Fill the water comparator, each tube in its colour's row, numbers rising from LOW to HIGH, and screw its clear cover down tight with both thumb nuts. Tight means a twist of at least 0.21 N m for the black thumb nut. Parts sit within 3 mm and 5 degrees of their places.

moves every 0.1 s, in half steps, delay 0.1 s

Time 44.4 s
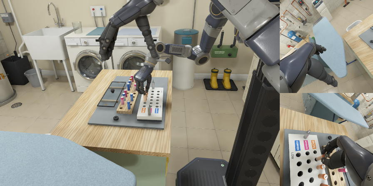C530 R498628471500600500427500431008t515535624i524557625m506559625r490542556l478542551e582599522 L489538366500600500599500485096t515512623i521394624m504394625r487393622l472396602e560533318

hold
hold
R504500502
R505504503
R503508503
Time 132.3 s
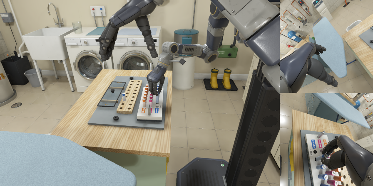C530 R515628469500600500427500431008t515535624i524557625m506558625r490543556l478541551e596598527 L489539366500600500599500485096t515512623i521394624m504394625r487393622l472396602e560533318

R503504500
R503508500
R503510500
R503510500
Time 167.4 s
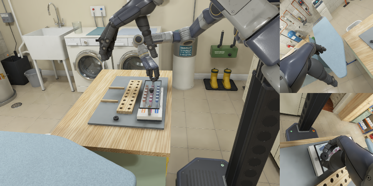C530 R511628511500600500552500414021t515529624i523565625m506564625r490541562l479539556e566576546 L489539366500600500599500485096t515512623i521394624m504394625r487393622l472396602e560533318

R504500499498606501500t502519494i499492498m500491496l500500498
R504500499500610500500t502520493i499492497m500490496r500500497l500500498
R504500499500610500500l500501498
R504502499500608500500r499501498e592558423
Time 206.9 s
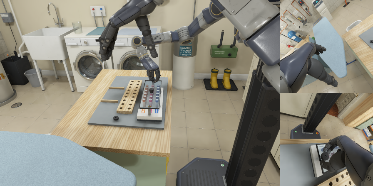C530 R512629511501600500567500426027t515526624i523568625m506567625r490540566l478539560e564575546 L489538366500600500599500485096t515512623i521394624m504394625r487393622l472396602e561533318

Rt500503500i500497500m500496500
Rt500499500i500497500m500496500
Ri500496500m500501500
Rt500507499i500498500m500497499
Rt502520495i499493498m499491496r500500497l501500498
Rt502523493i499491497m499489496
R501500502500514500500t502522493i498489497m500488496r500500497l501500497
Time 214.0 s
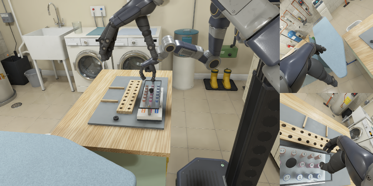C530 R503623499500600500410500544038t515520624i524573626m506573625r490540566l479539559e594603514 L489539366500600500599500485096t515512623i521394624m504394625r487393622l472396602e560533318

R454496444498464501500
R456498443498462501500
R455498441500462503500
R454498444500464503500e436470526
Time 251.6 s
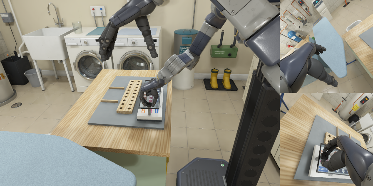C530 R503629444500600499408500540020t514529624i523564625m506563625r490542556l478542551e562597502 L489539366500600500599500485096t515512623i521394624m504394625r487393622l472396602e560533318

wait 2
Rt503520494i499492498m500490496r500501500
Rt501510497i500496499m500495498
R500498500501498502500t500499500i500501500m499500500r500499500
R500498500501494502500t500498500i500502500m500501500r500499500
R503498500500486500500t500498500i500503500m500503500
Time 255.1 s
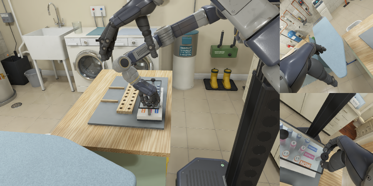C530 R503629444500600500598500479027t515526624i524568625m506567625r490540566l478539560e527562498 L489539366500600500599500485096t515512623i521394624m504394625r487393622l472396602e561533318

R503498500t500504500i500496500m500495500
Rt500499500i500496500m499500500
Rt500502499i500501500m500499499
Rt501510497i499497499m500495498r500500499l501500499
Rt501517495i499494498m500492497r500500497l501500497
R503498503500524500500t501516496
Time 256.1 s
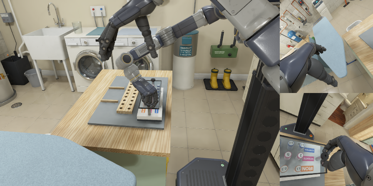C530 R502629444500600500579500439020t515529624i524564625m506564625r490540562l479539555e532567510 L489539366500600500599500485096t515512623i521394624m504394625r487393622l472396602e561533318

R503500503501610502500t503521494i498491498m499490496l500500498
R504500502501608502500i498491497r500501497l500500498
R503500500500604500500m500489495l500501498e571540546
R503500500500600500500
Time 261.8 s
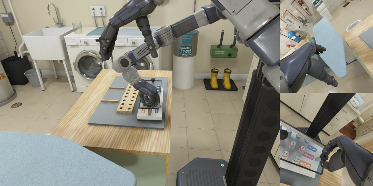C530 R503629444501600500598499479023t515526625i524564626m506564625r490540566l478539560e527562498 L489539366500600500599500485096t515512623i521394624m504394625r487393622l472396602e560533318

Rt501514496i499494498m499493497r500500497
R503498503501532502500t501514496i499493498m499492497r500500497l501500498e505506532
R503500503501578502500l501500498
R503500503498602501500t502515496m500492497r500500497l500500498e543542600
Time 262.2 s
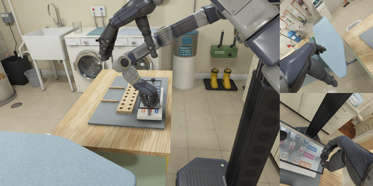C530 R503629444500600501595500469020t515528624i524564625m506563625r490540562l479539556e528563501 L489539366500600500599500485096t515512623i521394624m504394625r487393622l472396602e560533318

R503498503498610501500t502517495i498492497m500491496r500501497l500500498
R503500503500612500500t503520494i498491497m500490496l500500498e568546589
R503500503500612500500r500501498l500501498
R503500503500606500500r500501498l500501498
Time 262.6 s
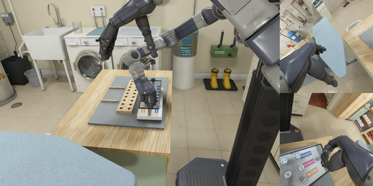C530 R503629444500600501544501410020t514528624i524563625m506563625r490541558l479540554e539572522 L489538366500600500599500485096t515512623i521394624m504394625r487393622l472396602e560533318

R503500503498600501500
R503500503498598501500e561536528
R504500502500596500500t504519494m499489495r499501499l500501499
R504500502500596500500
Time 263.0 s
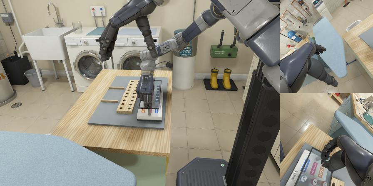C530 R503629444500600500469500405020t514529624i524563625m506563625r490542557l479540552e554581532 L489539366500600500599500485096t515512623i521394624m504394625r487393622l472396602e561533318

R503498500501600502500
R503498500501606502500
R501498502501608502500
R501498502501610502500
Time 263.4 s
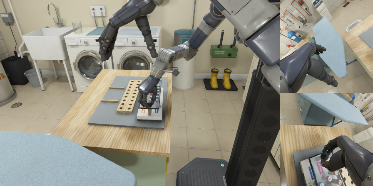C530 R503629444501600500413501451020t515529624i523564625m506563625r490542556l478541551e566594522 L489538366500600500599500485096t515512623i521394624m504394625r487393622l472396602e560533318

R501500502501612502500e467506421
R501498502501604502500
R501498502501566502500
R503498500501524502500
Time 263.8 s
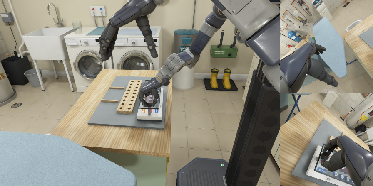C530 R503629444500600500404501530020t515528624i523563625m506562625r490542556l478541551e562597505 L489538366500600500599500485096t515512623i521394624m504394625r487393622l472396602e560533318

hold
Rt503516495i499492498m500492497r500501500
Rt502513497i499494499m500493498
hold
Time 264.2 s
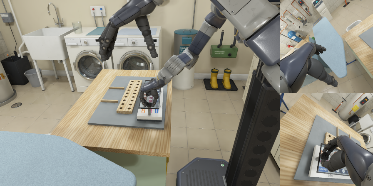C530 R503629444500600500408500539020t515528624i524563625m506563625r490543556l478541551e561596503 L489538366500600500599500485096t515512623i521394624m504394625r487393622l472396602e560533318

R501498502i499493498
Rt502510498i499495499m500495498
Rt501503499i500499499m500499499
R501500502500498500500t500499500i500501500m500501500
R501500502500496500500t500498500i500503500m500502500
R504498502500490500500t500497500i500504500m500504500
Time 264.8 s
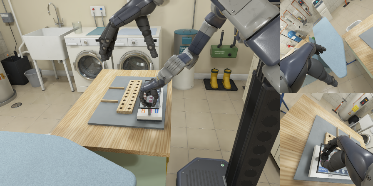C530 R502629444500600500408500539023t514526624i524564625m506564625r490543556l478541551e561596503 L489539366500600500599500485096t515512623i521394624m504394625r487393622l472396602e560533318

R504498502500474500500t500496500i500505500m500506500
R501498502500452500500t501495500i500506500m500508500r500500503l501498503e525506537
R503498503500426500500t501497500i500505500r500498506l501498505
R503496503500406500500m501503500r500499504l500499504e533498566
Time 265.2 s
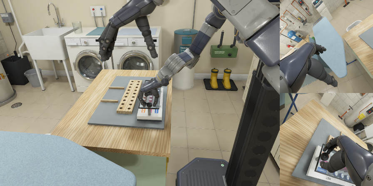C530 R502629444500600501402500519033t514522624i524570625m506570625r490543557l478541552e564597507 L489539366500600500599500485096t515512623i521394624m504394625r487393622l472396602e560533318

R503496500497396500500r500498505l500500502
R501496502497396500500r500499504l500500502e484464578
R501496502498398501500r500498503
R503498503500398500500r500500502l500500502
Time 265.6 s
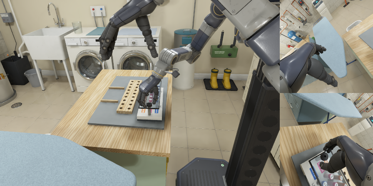C530 R503629444500600500415500447037t515521624i524573625m507573625r490541563l478540556e567594522 L490538366500600500599500485096t515512623i521394624m504394625r487393622l472396602e560533318

R503500503499402498500r500500502
R501498502499404498500l501500502
R501498502499404498500
R502496499499402498500
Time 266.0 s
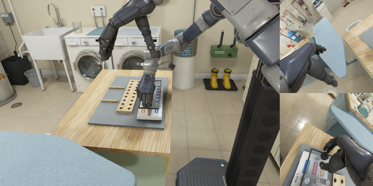C530 R503629444500600501474501404037t515521624i524573625m507573625r490540566l478539558e553580532 L489539366500600500599500485096t515512623i521394624m504394625r487393622l472396602e560533318

R502496499499398498500
R502498499499396498500
R502500499497394500500
R503502500498394501500e437452407
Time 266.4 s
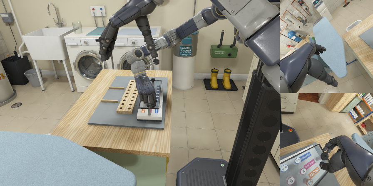C530 R503629444500600501548500412037t515521624i524573625m507573625r490540566l479539559e538572521 L489539366500600500599500485096t515512623i521394624m504394625r487393622l472396602e560533318

R503502500500396500500
R503500500500398500500
R503500500500426500500
R503500503
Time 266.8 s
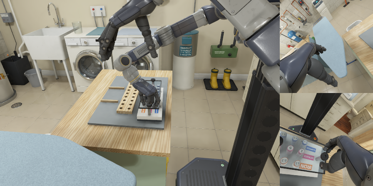C530 R503629444501600500596499472037t515521624i524573625m507573625r490540566l479539559e527562500 L489539366500600500599500485096t515512623i521394624m504394625r487393622l472396602e561533318

R502500506501494502500
hold
hold
Rt500502500i500499500m500498500
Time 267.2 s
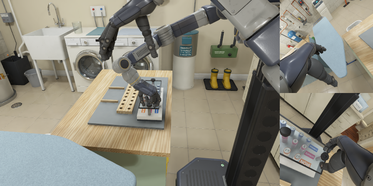C530 R503629444500600500599500486037t515521624i524573625m507573625r490540566l479539559e527561496 L489538366500600500599500485096t515512623i521394624m504394625r487393622l472396602e560533318

Rt500505500i500496500m500495500
Rm500495500
Rt500505500i500496500m500495500
Rt500504500i500496500m500495500
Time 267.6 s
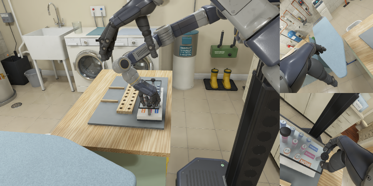C530 R502629444500600500599500486030t515524624i524570625m507569625r490540566l479539559e527561496 L489539366500600500599500485096t515512623i521394624m504394625r487393622l472396602e560533318

Rt500504500i500496500m500495500
Rt500505500i500495500m500495500
Rt500500499i500495500m500500499
Rt500503499i500499500m500498499
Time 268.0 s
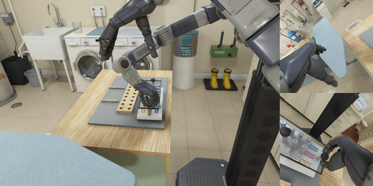C530 R503629444500600500599500486023t515527625i524565626m507565626r490540566l479539559e527561496 L489538366500600500599500485096t515512623i521394624m504394625r487393622l472396602e560533318

Rt501516496i499494498m499492497r500500498l500500499
Rt503525492i498490496m499487495r500500497l500500497
Rr500500497
Rt503524492i498490497r500500497l501501498
R503500500500528500500i498489497m500487495r500500497l501501498e505504525
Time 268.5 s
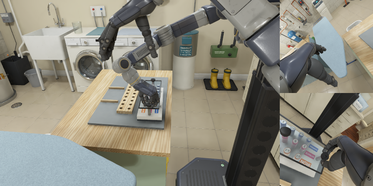C530 R502629444500600500599500486020t515529624i524564625m506564625r490540564l479539557e527561496 L489539366500600500599500485096t515512623i521394624m504394625r487393622l472396602e560533318

R504500502500568500500r500500497l501501498
R504500502498594501500t503526490i498487495m499486494r500500497l500500498
R503500503498606501500t503530488i498486495m499485493r500500497l500500498e547542599
R503500503499610498500t503532487i498485495m499484493l500500498
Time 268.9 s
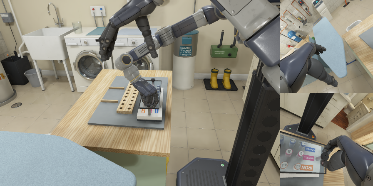C530 R503629444500600501584501446019t515529624i523564625m506563625r490540560l479541554e530566509 L489539366500600500599500485096t515512623i521394624m504394625r487393622l472396602e560533318

R503500503500610500500r500501498l500501498
R501500502500608500500r500501498e571540574
R501500502498604501500
R503500503498600501500
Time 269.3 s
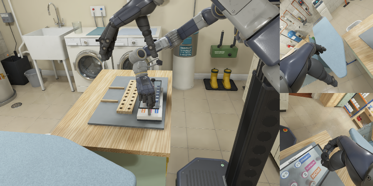C530 R503629444500600501518501402019t514529624i524563625m506563625r490541558l478541552e544575527 L490539366500600500599500485096t515512623i521394624m504394625r487393622l472396602e561533318

R501500502500594500500t505531487r499501499l500500499
R501500502500590500500
R501500502500580500500
R500500503500570500500r500502499
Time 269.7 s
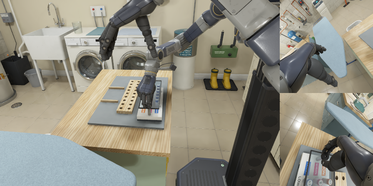C530 R503629444500600500449500414019t512529624i524563625m506564625r490542556l478542551e557583532 L489538366500600500599500485096t515512623i521394624m504394625r487393622l472396602e560533318

R498500504501558502500
R498500504501550502500t511531487m499482492
R499498506500544500500
R499498506500538500500t513532487i497488495
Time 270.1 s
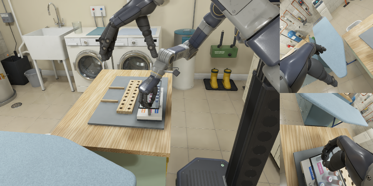C530 R503629444500600500417500445018t509529624i524562625m507564625r490543556l478541551e566592525 L490538366500600500599500485096t515512623i521394624m504394625r487393622l472396602e560533318

R498500507503534500500e502510477
R498500507503530500500t515532487
R499498508500528500500
R499498508500526500500t517532487
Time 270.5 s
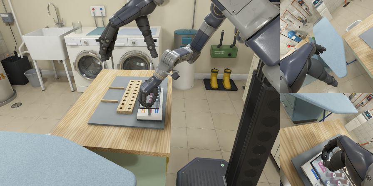C530 R503629443500600500406500467018t508530623i524561624m507565625r490543556l478541551e568596519 L489538366500600500599500485096t515512623i521394624m504394625r487393622l472396602e560533318

R499500508502522499500
R501498507502520499500
R501498507503520500500t517532486i497487495
R501500507501520502500
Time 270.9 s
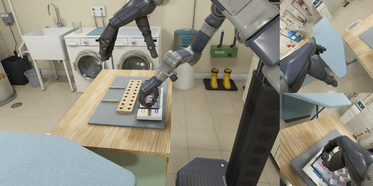C530 R503629444500600499401500483018t510530624i524562625m507565625r490543556l478541551e568597515 L489539366500600500599500485096t515512623i521394624m504394625r487393622l472396602e560533318

R501500507500520500500
R501498507502518499500
R499500508502516499500t517532486m498481491
R499500508500516500500
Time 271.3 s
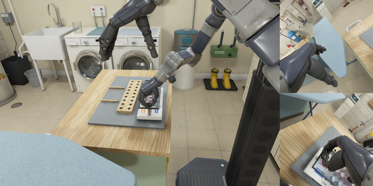C530 R503629444500600500400500496018t511530624i524562625m507565626r490543556l478541551e567597513 L489539366500600500599500485096t515512623i521394624m504394625r487393622l472396602e560533318

R501498507500516500500
R501498507502516499500
R501500507502514499500t518532486i496486495
R501500507500512500500
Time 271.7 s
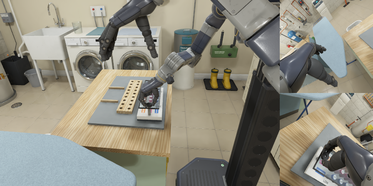C530 R503629444500600499400500506018t512530624i525562625m507564625r490543556l478541551e566598510 L489539366500600500599500485096t515512623i521394624m504394625r487393622l472396602e560533318

R502498509500512500500
R502500509502512499500
R501500507502512499500
R502500506502512499500
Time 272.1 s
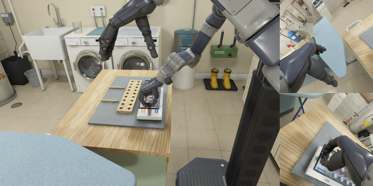C530 R503629444500600499401500513019t517529624i524563625m507564625r490543556l478541551e566598509 L489539366500600500599500485096t515512623i521394624m504394625r487393622l472396602e560533318

hold
hold
R501500504500490500500t509523492i498489497m498487495e495496509
R501500502500480500500t503507498i499497499m499496499
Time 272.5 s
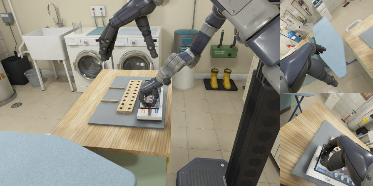C530 R503629444500600500401500517019t517529624i524563625m507564625r490543556l478541551e565597508 L489539366500600500599500485096t515512623i521394624m504394625r487393622l472396602e560533318

R503500503500476500500t500499500i500501500m501501500
R503500503502478499500t500498500i500502500m501503500
R501500502502484499500t500497500i500503500m501504500
Rt499496500i500504500m500505500
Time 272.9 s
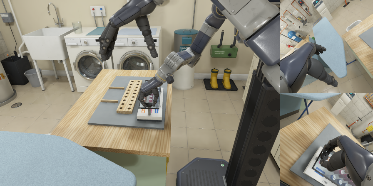C530 R503629444500600500400500501023t517527624i524565625m507565625r490543556l478541551e566597512 L489538366500600500599500485096t515512623i521394624m504394625r487393622l472396602e560533318

R503500500500496500500t498492500i500508500m500509500r500499502l500499501
Ri500506500m499508500r500498506l501498505
Rt498495500m499507500r500498504l500499504
Rr500499506l501499506
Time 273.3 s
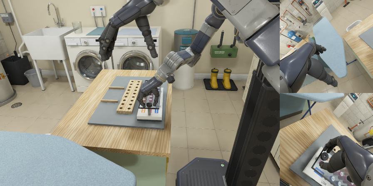C530 R503629444500600500400500497038t516520624i524572625m507574625r490542558l478540552e566597512 L489539366500600500599500485096t515512623i521394624m504394625r487393622l472396602e560533318

Rr500499505
Rt499500500r500499505l501499504
R501496502t499494500i500506500m500505500r500500502l500500502
R503478503t499487499i500511500m500512499r500500501
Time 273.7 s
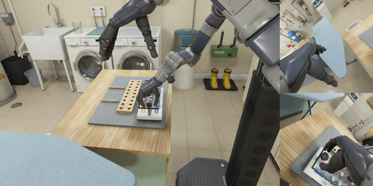C530 R503629444500600500400500497041t515519624i524573625m506577625r490540565l479539559e566597512 L489539366500600500599500485096t515512623i521394624m504394625r487393622l472396602e560533318

R503454503t500490500i500510500m500508500
R506430513t501496500m500503500
R510418528m500498500e475484513
R517432556m500498500e503492529
